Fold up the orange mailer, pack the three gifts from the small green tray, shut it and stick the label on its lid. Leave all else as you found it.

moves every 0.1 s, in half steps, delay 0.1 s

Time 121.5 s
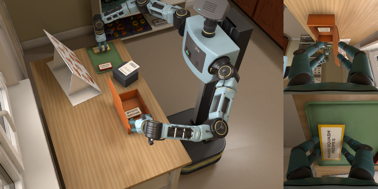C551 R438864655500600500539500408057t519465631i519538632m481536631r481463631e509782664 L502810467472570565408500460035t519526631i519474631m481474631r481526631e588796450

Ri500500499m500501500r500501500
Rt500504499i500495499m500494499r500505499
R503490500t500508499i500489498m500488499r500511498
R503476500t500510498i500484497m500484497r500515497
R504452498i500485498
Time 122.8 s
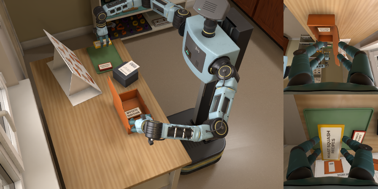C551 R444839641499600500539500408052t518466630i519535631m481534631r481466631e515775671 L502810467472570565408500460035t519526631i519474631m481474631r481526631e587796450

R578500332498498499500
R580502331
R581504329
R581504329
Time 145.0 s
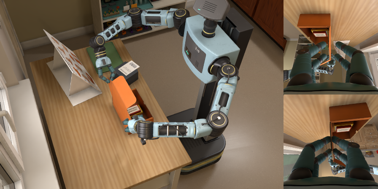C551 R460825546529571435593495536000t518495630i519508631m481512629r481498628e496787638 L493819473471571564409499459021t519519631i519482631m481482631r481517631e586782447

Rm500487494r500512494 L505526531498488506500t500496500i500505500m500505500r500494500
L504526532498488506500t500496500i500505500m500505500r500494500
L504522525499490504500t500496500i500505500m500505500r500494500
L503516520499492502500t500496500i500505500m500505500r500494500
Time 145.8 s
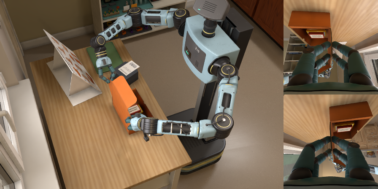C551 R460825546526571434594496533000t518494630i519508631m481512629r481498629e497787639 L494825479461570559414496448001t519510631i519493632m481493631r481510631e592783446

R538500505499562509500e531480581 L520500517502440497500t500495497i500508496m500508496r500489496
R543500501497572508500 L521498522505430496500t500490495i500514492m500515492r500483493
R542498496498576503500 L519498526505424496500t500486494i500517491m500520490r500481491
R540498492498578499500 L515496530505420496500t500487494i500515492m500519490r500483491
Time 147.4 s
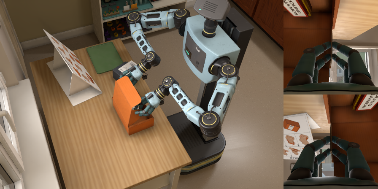C551 R479828542422554468538499407000t518494631i519508630m481510629r481496629e495790632 L502828495425554461546501411000t519509630i519495630m481494630r481508631e581787450

R547564517470498572500e518570468 L545560523466502572500
R543564519473492572500e524574477 L542562518464508568500
R533556519482486563500e528568495 L535554513465514556500e511570525
R524546517491484550500e527558510 L529544508468516541500e523558516
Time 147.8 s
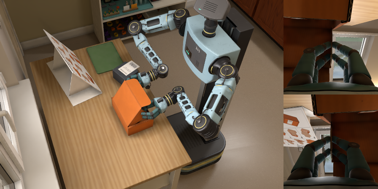C551 R486837545409514462538497408000t518495631i519508630m481510629r481495629e498801627 L508837498412515455546503411000t519509630i519495630m481494630r481508631e578800455

R516530512497488532500e520536514 L519528504475512524500e524538507
R510516507500492517500i500481490r500517490 L512514504
hold
Lr500479489
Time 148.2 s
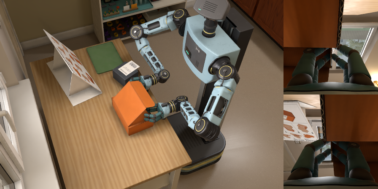C551 R488841547410497456544501410000t518495630i519508631m481510629r481495630e501808629 L511841499408497460540498408000t519508630i519495630m481494630r481508631e581807457

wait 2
Lt500494498i500508496m500509496r500489495
L503498502t500501500i500501500m500501500r500501500e507508500
L507498505t500502500i500498500m500498500r500502500e514514500
L513498507t500504500i500496500m500496500r500504500e520518500
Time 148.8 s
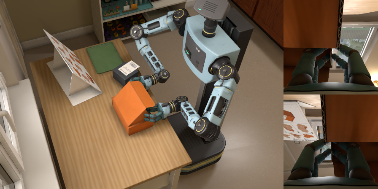C551 R488841547411497455545501411000t518495630i519509631m481510629r481495629e502808629 L511841499408497460540498408000t519510631i519494631m481494631r481510632e582807457

L525498513t500510500i500487500m500487500r500510500e526522501
L543500516500500500500t500525499i500476500m500476500r500524498e534524500
L560498509502506497500t500530500i500467500m500467500r500532499
L571496490503516492500t500534500i500462500m500462500r500536499e582482465
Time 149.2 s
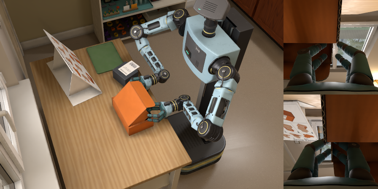C551 R488841547411497455545501411000t518495630i519509631m481510629r481496629e502808629 L515841501408497460540498408034t519528631i519478631m481478631r481525631e586811457

R503500500 L577492447506532485500t500527501i500464500m500465500r500533500e642418429
L578486406509546477500t500518500m500476499e711356425
Rt500510495m500493497r500517490 L559476380511554464500t500510500
L538468375511554454500r500504499
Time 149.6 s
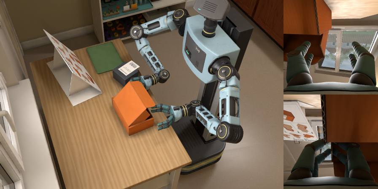C551 R488841547411497455545502411000t518495630i519509631m481510629r481496629e502808629 L527840492403507478522498403104t519560631i519439632m481440632r481561632e605801448

L509464401508542451500
L485462435503528455500
L464460464498518462500
L452458478497514466500
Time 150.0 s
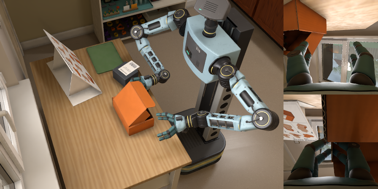C551 R488841546411497455545502410000t519495630i519509631m481510629r481496629e502808629 L528836477405533500500500400110t519563631i519437631m481437631r481563631e638778450

L449458485496514468500
L452456498497516466500
L455454512497520466500
L458452524497524463500
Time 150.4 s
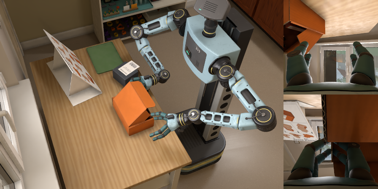C551 R488841546411497455545502410000t519495630i519509631m481510629r481496629e502808629 L520830475414550506492498400110t519563631i519437631m481437631r481563631e637776449

L461450531497526463500
L459440550494536457500
Ri500480489r500518489 L456424575495552445500
L453420599492566435500
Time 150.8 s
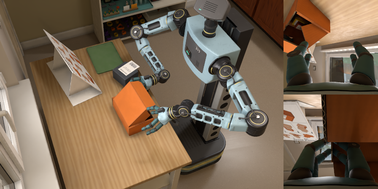C551 R488841546411497455544502410000t519495630i519509631m481510629r481496629e502808629 L513822479428568516477499403110t519563631i519437631m481437631r481563631e627778446

L453428614491576430500
L455460618487578429500
L454496615484578430500
L456528613481578430500
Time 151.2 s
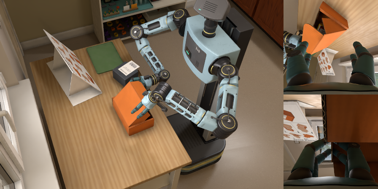C551 R488841546411497455544502410000t519495630i519509631m481510629r481496629e502808629 L506812496470589534442511419110t519563631i519437631m481437631r481563631e594783445

L455548611480578432500
L458556603480572439500
L464560592482564446500e361484656
L474558567486546461500e405484629
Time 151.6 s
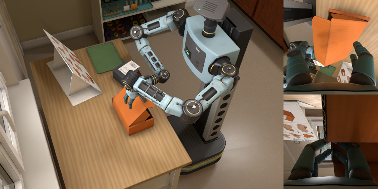C551 R488841546411497455545502410000t519496630i519509631m481510629r481496629e502808629 L499820513519594527421531448110t519563631i519437631m481437631r481563631e560783463

Rt500509496 L485554541491528479500
L494548518494512491500
L501540506
L503528500
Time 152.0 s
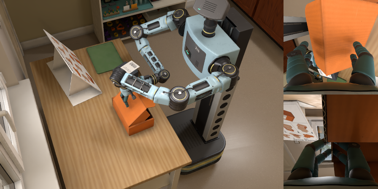C551 R488841547411497455545502411000t519496630i519509631m481510629r481496629e502808629 L497828520536591518418541460110t519563631i519437631m481437631r481563631e548781480

L501514498
R502500501
hold
hold
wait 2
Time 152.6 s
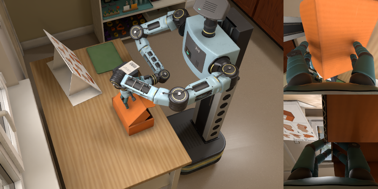C551 R488841547411497455545502411000t519496630i519509631m481510629r481496629e502808629 L497831520536591518418540459110t519563631i519437631m481437631r481563631e547783481

L502498501
L500498503
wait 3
Rt500508496m500493497
R503500502t500504499i500490496m500497499r500509496
Rt500499500i500501500m500501500r500499500e505510506
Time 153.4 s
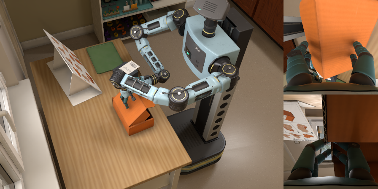C551 R488841547411497455545502411000t519496630i519509631m481510629r481496629e502808629 L497831520536591518418540459110t519563631i519437631m481437631r481563631e547783481

R508500503t500498500i500502500m500502500r500498500
R513500507t500496500i500504500m500504500r500496500e514518515
R530500514t500488500i500508500m500510501r500490501e519524521
R548498522i500507500m500509501r500489501e528534530
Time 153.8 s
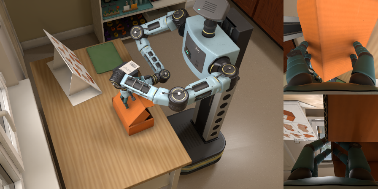C551 R489841547410497456544502410005t519492631i519513631m481514629r481493629e502810630 L496831520536591518418540459111t519563631i519436631m481437631r481563631e547783481

R566498532i500504500m500504501e536544536 L503500500
R570498540m500499501r500495501e545546544
R548496557e541526564
R520494571
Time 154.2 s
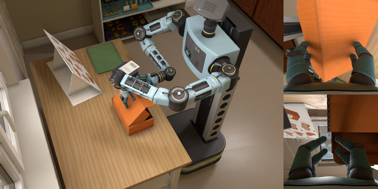C551 R499841552411497455545502411020t519482631i519518631m481519631r481483631e508816636 L496831520536591518418541459111t519563631i519436631m481437631r481563631e547783481

R493492579 Lt499500499
R480494576
R482496553
hold
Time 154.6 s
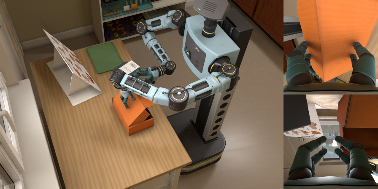C551 R498840565411497455545502411020t519482631i519518631m481518631r481482631e511814648 L496831520536591518418541459111t518563631i519436631m481437631r481563631e547783481

hold
hold
hold
R516500519510498507500 L503500500499500502500t501487500i500511499m500512500r500487500
R530500541521496515500 L503502500498500506500
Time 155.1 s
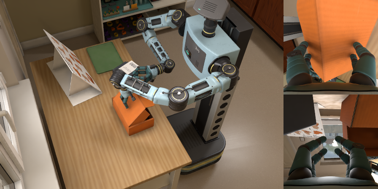C551 R497840567411497455545502411020t519482631i519518631m481518631r481482631e512811652 L496831520536591518418541459111t518563630i519436631m481437631r481563631e547783481

R551502573536494526500e538482567 L503504500497502508500t500487500i500502500m500499500r500488500
R566502597547492534500e559472589 L504506501496502509500i500494500r500495500
R579504613556492538500e574460602 L504506501495500511500t500495501r500494500
R581504620561490541500e578444600 L504506501495500511500t500496501i500507501m500507501r500495501
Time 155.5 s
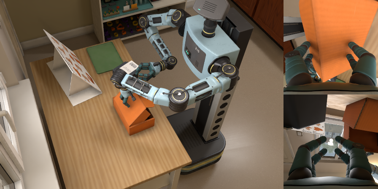C551 R503840576412494452546521414020t519482631i519518631m481518631r481482631e517809661 L496831520533593516416537460093t518550630i519440631m481440631r481552631e548783480

R575506618565490544500e572430591 L504508501495500514500t500493501i500515502m500514502r500490501
R562506613569488547500e564420575 L503510500495500514500m500514502r500492501
R534512603574488551500 L503510500495500514500i500511501r500492501
R507516593579486554500 L503510500495500511500t500494500i500509500m500508500r500493500
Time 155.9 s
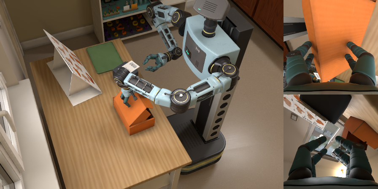C551 R515841595417493445541559431020t519482631i519518631m481518631r481482631e529799676 L496832520526596513414529458084t519547631i519446632m481446632r481547631e549783477

R483520586584486558500 L503510500495500511500i500506500m500506500r500493500
R470520579584486558500 L501510498495500511500
R459522561578488553500 L501510498496500509500m500503500
R452526539565490544500 L501508498496500509500
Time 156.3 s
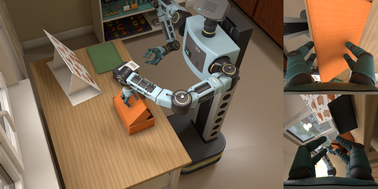C551 R514844610424495435520593469020t519482631i519518631m481518631r481482631e535784683 L496834520520598510412522457076t519543631i519451632m481451632r481544631e550783475

R450528508545494530500 L501508498496500509500
R453526486526496516500 L500508497496500509500t500499500i500502500m500502500r500499500
R468516479 L500508497496500509500t500502500i500500501m500499500r500502500
L500508497496500509500t500503500i500499500m500498500r500504500
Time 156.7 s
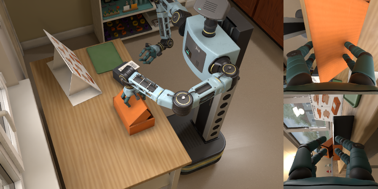C551 R506849613428499431501600498020t519482631i519518631m481518631r481482631e536781684 L496835520514599507411516457074t519541631i519451632m481451632r481541631e551783474

R496502495 L500508497497500508500t500503500i500498500m500497500r500504500
L500506497498500506500t500502500i500499500r500504500
Lt500503500i500506499m500506499
Li500508499m500508499
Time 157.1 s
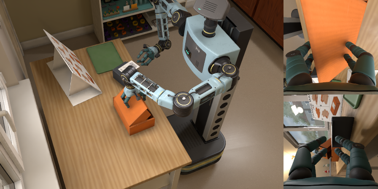C551 R504850612428500430500600500020t519482631i519518631m481518631r481482631e535782684 L495836520510599505411512457081t519544631i519447632m481447632r481545631e552783473

L501500498499500502500i500509499m500509499
Li500507500m500507500
L501500498i500506500
L503500500m500505500
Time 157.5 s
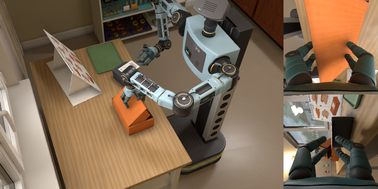C551 R504850612428500431501600500020t519482631i519518631m481518631r481482631e535782684 L495836520510599505410511457078t519547631i519453630m481453630r481547631e552783473

Lm500504500
L501500498
R500500500502500501500 L500500497501500498500
Li500503501r500498500
